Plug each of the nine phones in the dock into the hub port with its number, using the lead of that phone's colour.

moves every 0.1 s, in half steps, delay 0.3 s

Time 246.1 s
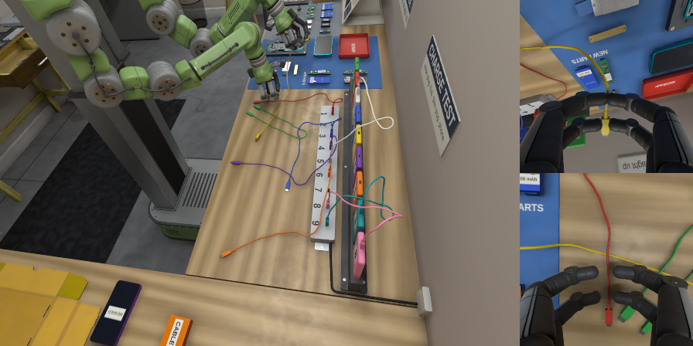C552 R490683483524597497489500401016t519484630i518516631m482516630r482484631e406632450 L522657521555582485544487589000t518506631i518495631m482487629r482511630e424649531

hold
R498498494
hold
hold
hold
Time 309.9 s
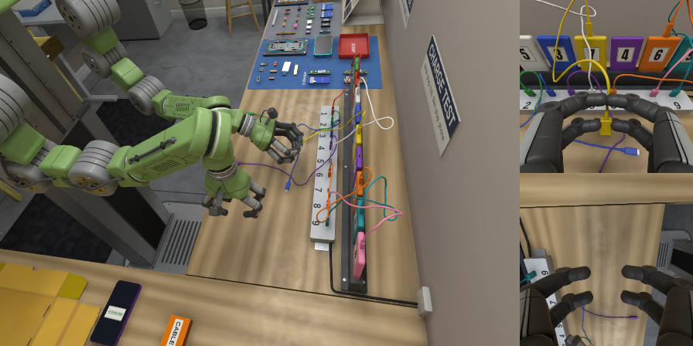C552 R467652340500600500402500518036t518474630i518526630m482526630r482474630e396616352 L508660392585550484480501402000t518507629i518494630m482487629r482514630e392640445

L550530444493502466500
L562540455495500472500
L559536473495500482500
L544528488496502490500
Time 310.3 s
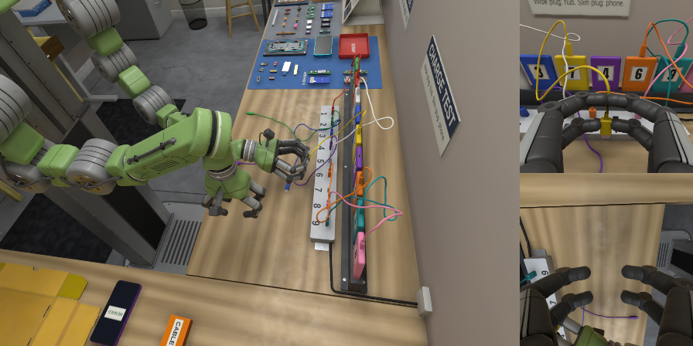C552 R467652340500600500402500518036t518474630i518526630m482526630r482474630e395616352 L513661378595525483482501402000t518507630i518494630m482487629r482514630e396646439

L522514501
L506502506500500498500
hold
hold
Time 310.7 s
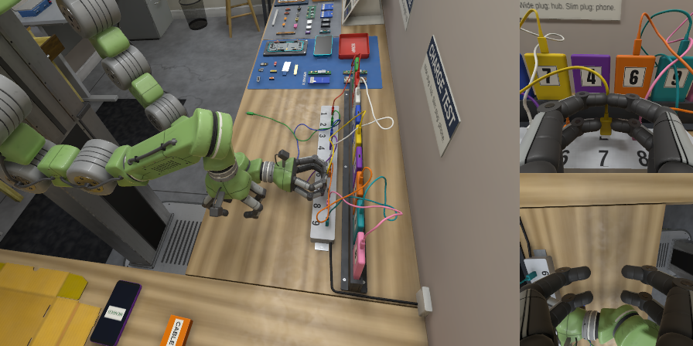C552 R467652340500600500402500518036t518474630i518526630m482526630r482474630e395616352 L526669369598506481481500402000t518507630i518494630m482487629r482514630e407647430

hold
hold
L500500502
L500500504
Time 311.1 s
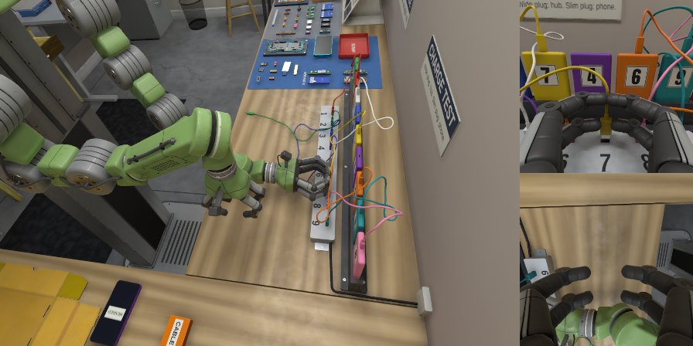C552 R467652340500600500402500518036t518474630i518526630m482526630r482474630e395616352 L527669369598505481481501402000t518507630i518494630m482487629r482514630e408647429

L500498504
hold
hold
hold
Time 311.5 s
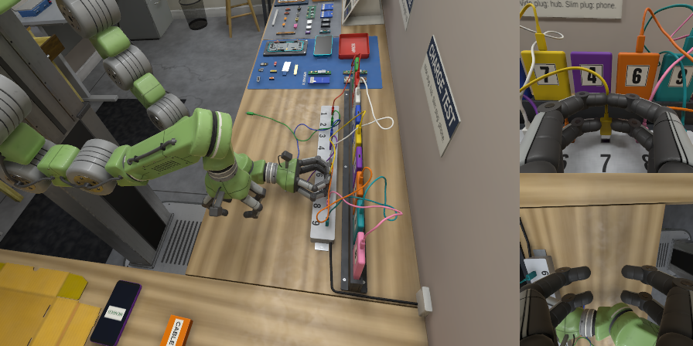C552 R467652340500600500402500518036t518474630i518526630m482526630r482474630e395616352 L527670370598506481481501402000t518507630i518494630m482487629r482514630e408647429

L500506500498498498500
L502514500
L500514500498498498500
L498512500
L498510500
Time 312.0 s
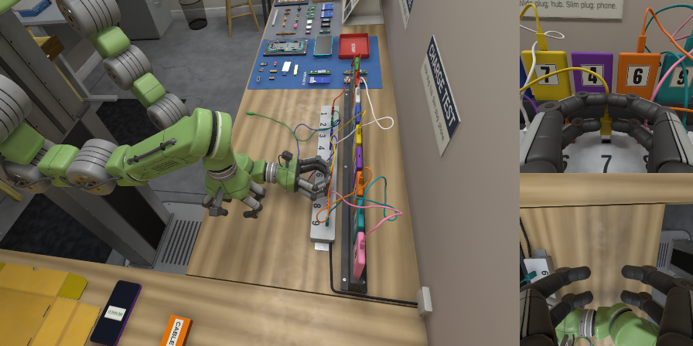C552 R467652340500600500402500518036t518474630i518526630m482526630r482474630e395616352 L527670370598505482481500402000t518507630i518494630m482487629r482514630e408647429

L498514502
L496520504
L496526504
L496530502
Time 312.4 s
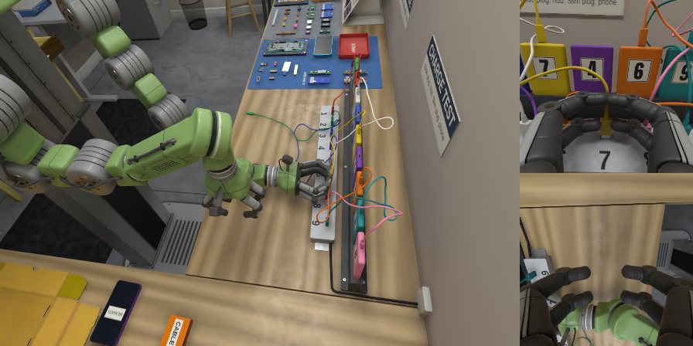C552 R467652340500600500402500518036t518474630i518526630m482526630r482474630e395616352 L528672369598504482482500402000t518507630i518494630m482486629r482513630e409646428

L494532504
L494524504
hold
hold
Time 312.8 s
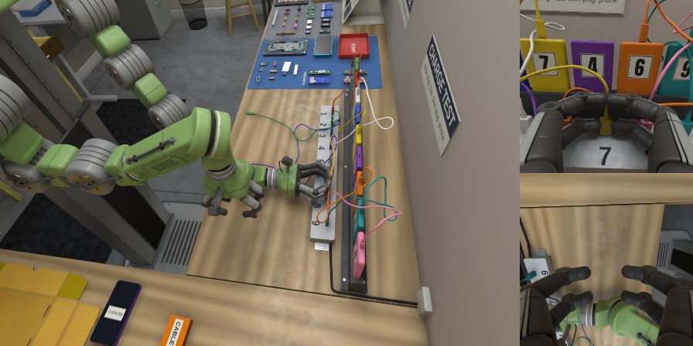C552 R467651340501600500402501518036t518474630i518526630m482526630r482474630e395616352 L527675369598503482482499402000t518507630i518494630m482486629r482513630e410646427

R499500484 L494516504
R497500468 L494510504t500487488i500522481m500524483r500476482
R496500454500498500500 L494504504t500502497i500503495m500508495r500492494
R492498448 L494502502t500505501i500495501m500502501r500498500
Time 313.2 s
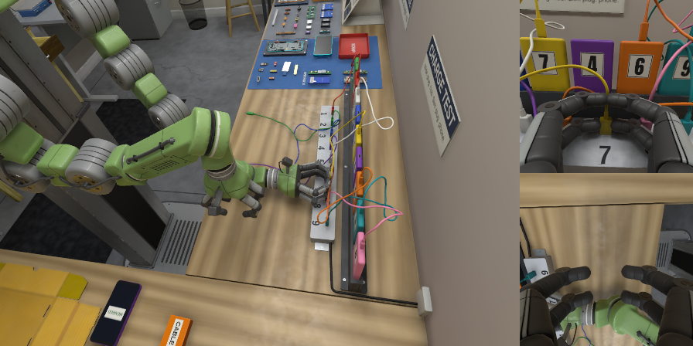C552 R467651340501600500402501518036t518474630i518526630m482526630r482474630e396616352 L527675369598503482482499402000t518507630i518494630m482486629r482513630e411646427

R492498454500498500500 L496500502t500511501i500486501m500495501r500505500
R493498466 L492498504t501518503i500478502m500488501r500512501
R495498482 L482492507t500518501i500480501m500481500r500519500
L468488507t500515503i500482505m500482504r500519504
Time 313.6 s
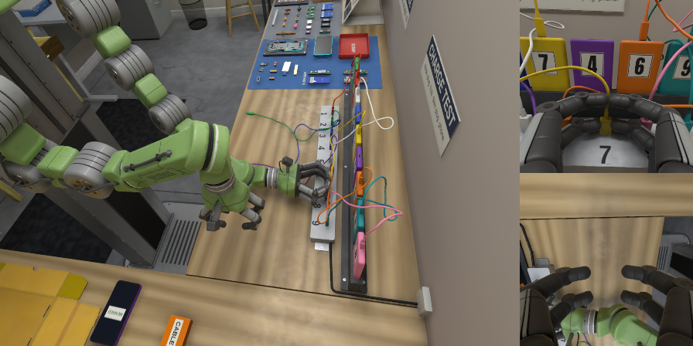C552 R466652333500600500402500518036t518474630i518526630m482526630r482474630e395615349 L527674369598504482482499402000t518509629i518494628m482486630r482513630e410647428

L454488512500500502500t500512508i500484511m500484510r500516510
L449484514500500506500t500510509
L447476514503500514500t500506507r500504506
L446470512505500524500
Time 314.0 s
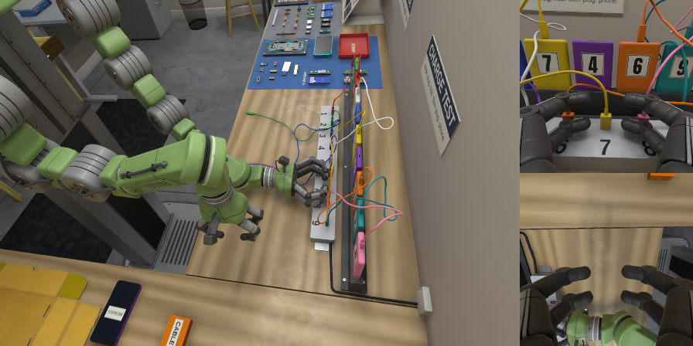C552 R466652326500600500401500517036t518474630i518526630m482526630r482474630e396615347 L524674370598505482482500402043t518530632i518471632m482469632r482531632e406648430

L450466512507500532500
L454466510508500536500
L458470506508500538500
L460474504506498538500
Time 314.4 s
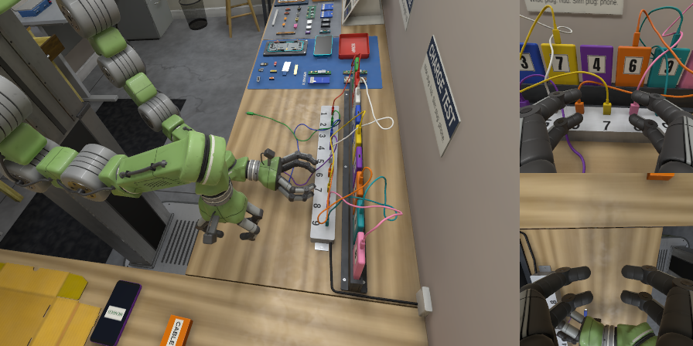C552 R465652327500600500401500517036t518474630i518526630m482526630r482474630e396615347 L513670373597515482482499402064t518540642i518459641m482459641r482540641e396650437

L466478501500494538500
L472484499494488540500
L478490497486482541500
L484494493480474541500t500498497i500503496m500504496r500497496
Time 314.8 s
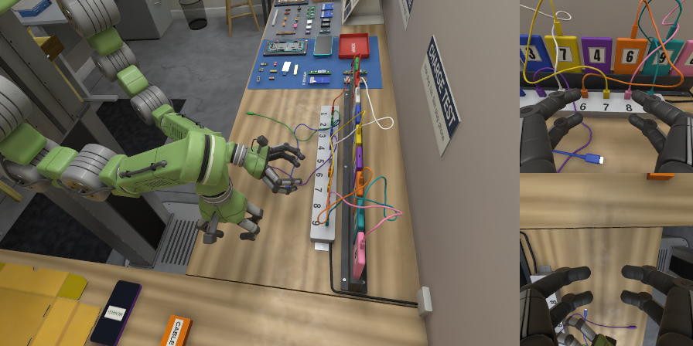C552 R466652327500600500401500517036t518474630i518526630m482526630r482474630e396615347 L505665374591538483482500402064t518540642i518459641m482459641r482540641e393644439

L488496491476466541500t500494492i500509489m500509490r500492489
L488496491474460541500t500488490i500512490m500512491r500488490
L488496493474458541500i500511494m500511494r500489494
L488498493476456539500i500510498m500510498r500490498
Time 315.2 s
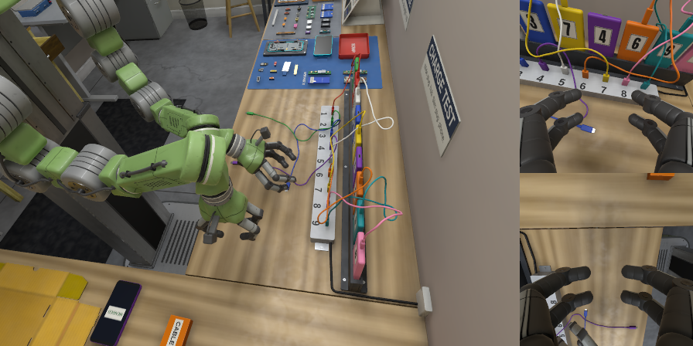C552 R466652327500600500401500517036t518474630i518526630m482526630r482474630e396615347 L499663373578561488493488401064t518540642i518460641m482460641r482540641e397638434

L488498491478454539500t500497499i500506500m500506500r500494500
L490500492480452539500t500497499i500505500m500505500r500495500
L490498492484450537500t500494500i500505500m500505500r500495500
L488498491486450537500t500495500
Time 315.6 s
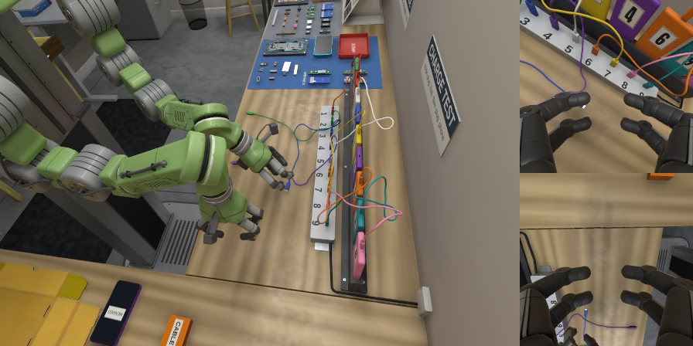C552 R466652327500600500401500517036t518474630i518526630m482526630r482474630e396615347 L496663371560580494527472408039t518528631i518473631m482473631r482527631e406631427

L488498491488450537500t500496500
L490500492490450536500t500496500
L490500492493454534500t500499499i500504499m500504499r500496499
L490498494497458532500t500495497i500511495m500510495r500490495
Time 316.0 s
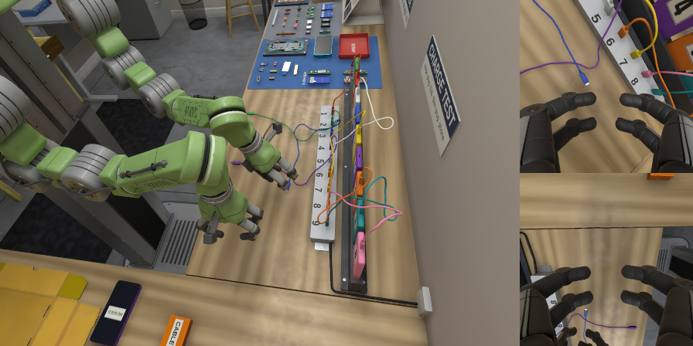C552 R466652327500600500401500517036t518474630i518526630m482526630r482474630e395615347 L493663368534594500569475432026t518522631i518480631m482481631r482519631e416622420

L492498496499468526500t500499499i500502499m500502499r500498499
L494498496499478518500t500500501i500496501m500496501r500504501
hold
L496498502500498502500
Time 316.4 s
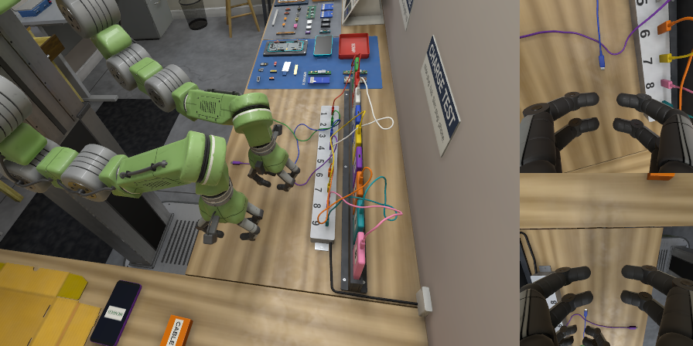C552 R466652327500600500401500517036t518474630i518526630m482526630r482474630e395615347 L490664367512599502590490458020t518519630i518483630m482483630r482517630e426613414

hold
L498498504500500500500
hold
hold
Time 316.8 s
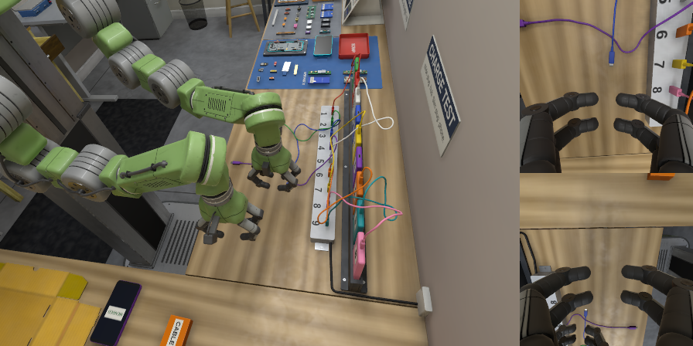C552 R466652327500600500401500517036t518474630i518526630m482526630r482474630e395615347 L489664366501600503596500471020t518519631i518482630m482482630r482518630e429610413

hold
R498498504 L498498502
hold
hold
hold
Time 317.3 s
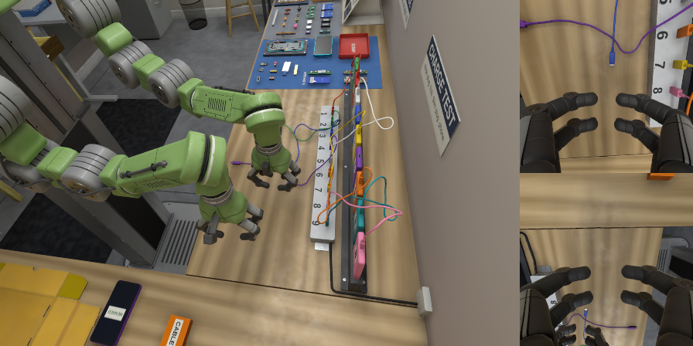C552 R466652327500600500401500517036t518474630i518526630m482526630r482474630e395615347 L489664366500600503596501471021t518519631i518482630m482482630r482518630e429610413

B500505500
B501517498
B502532496
B502543495
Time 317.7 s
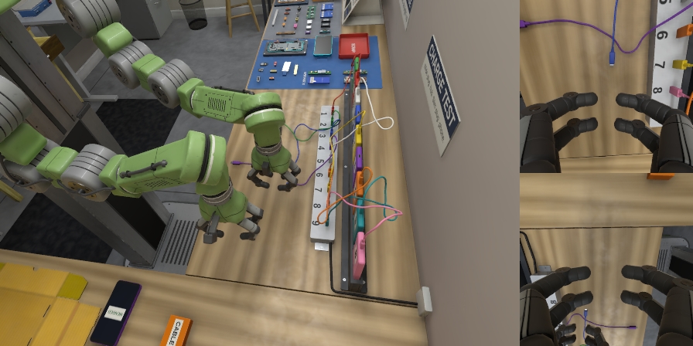C552 R466652327500600500401500517036t518474630i518526630m482526630r482474630e395615347 L489664366500600503596500471021t518519631i518482630m482482630r482518630e429610413

B502544495
B502534496
B501518498
hold
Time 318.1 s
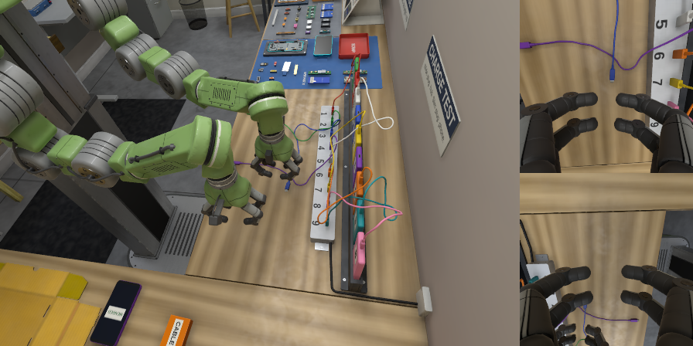C552 R468652339500600500402500518036t518474630i518526630m482526630r482474630e397615358 L492664378500600503595500470021t518519631i518482630m482482630r482518630e432610423

hold
hold
hold
hold
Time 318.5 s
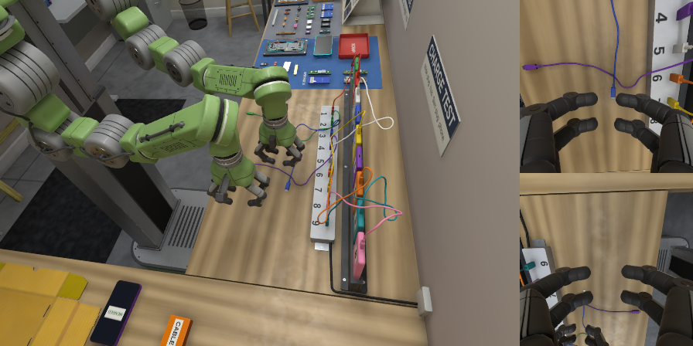C552 R469652346500600500402500519036t518474630i518526630m482526630r482474630e399615367 L493664385500600503595501470021t518519631i518482630m482482630r482518630e434610432

hold
hold
hold
hold
